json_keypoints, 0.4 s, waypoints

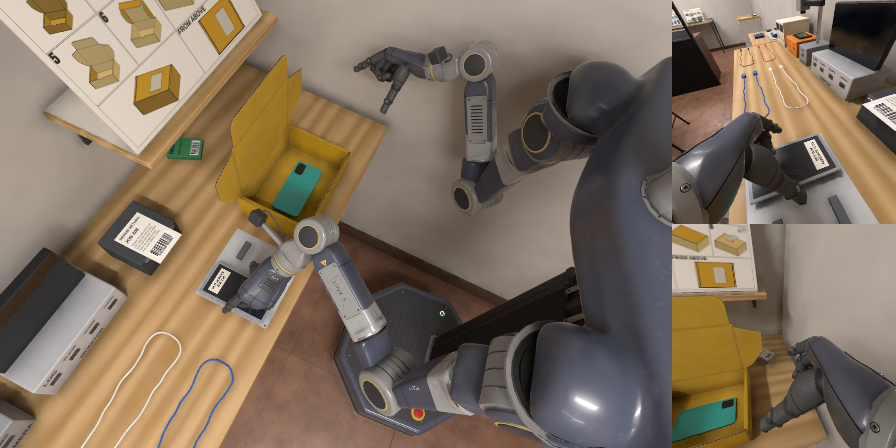R 427 -344 232, 46 39 -80, 78 -60 16, 72, tips 15 -12 123, 15 106 124, 6 44 75, -10 40 67, -21 39 60. L 529 147 57, 49 -4 -87, -8 -100 0, 67, tips 15 9 124, 15 -102 125, 6 -44 74, -10 -40 66, -22 -39 60. Base. Camera 340 335 889, 6 -44 -90, -93 -35 11
{"right": {"points": [371.3, -390.7, 327.4, 390.8, -316.3, 224.5, 462.7, -371.7, 239.1], "thumb": [15.1, -12.3, 123.0], "index": [15.3, 105.5, 123.8], "middle": [6.0, 43.8, 74.6], "ring": [-10.0, 40.2, 66.5], "little": [-21.0, 38.7, 59.9]}, "left": {"points": [470.8, 151.8, 161.9, 525.5, 103.3, 57.2, 532.5, 190.1, 56.9], "thumb": [14.8, 9.0, 124.0], "index": [14.9, -102.5, 124.8], "middle": [6.4, -43.6, 74.2], "ring": [-9.9, -39.9, 66.1], "little": [-21.6, -39.3, 59.6]}, "base": [0.0, 0.0, 0.000]}

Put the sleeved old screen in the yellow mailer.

{"right": {"points": [371.3, -390.6, 327.5, 390.8, -316.4, 224.5, 462.5, -371.6, 239.1], "thumb": [14.9, -11.9, 123.1], "index": [15.6, 105.6, 124.2], "middle": [5.8, 43.3, 75.1], "ring": [-10.1, 40.4, 66.4], "little": [-20.7, 38.6, 60.0]}, "left": {"points": [471.8, 152.1, 123.0, 526.6, 103.6, 18.4, 533.5, 190.4, 18.0], "thumb": [14.8, 8.5, 124.6], "index": [14.9, -102.5, 124.9], "middle": [6.4, -43.6, 74.7], "little": [-21.4, -39.3, 59.7]}}
